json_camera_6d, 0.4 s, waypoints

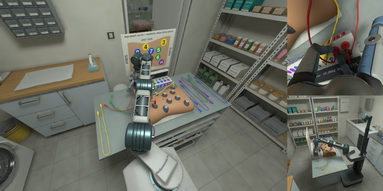R -31 -93 928, 6 63 78, -59 -61 53, 21, tips 0 -20 157, 124 0 138, 0 20 157, -123 0 139. Base. Camera 1569, 0 -70 -71
{"arm": {"position": [-0.031, -0.093, 0.928], "rotation": [-0.807, 0.488, -0.334, -0.588, -0.607, 0.534], "gripper": 0.021, "thumb": [0.000, -0.020, 0.157], "index": [0.124, 0.000, 0.138], "middle": [0.000, 0.020, 0.157], "ring": [-0.123, 0.000, 0.139]}, "base": [0.000, 0.000, 0.000]}

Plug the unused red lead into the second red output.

{"arm": {"position": [-0.043, -0.124, 0.888], "rotation": [-0.848, 0.397, -0.350, -0.530, -0.618, 0.581], "gripper": 0.021, "thumb": [0.000, -0.020, 0.157], "index": [0.124, 0.000, 0.138], "middle": [0.000, 0.019, 0.158], "ring": [-0.123, 0.000, 0.139]}, "base": [0.000, 0.000, 0.000]}
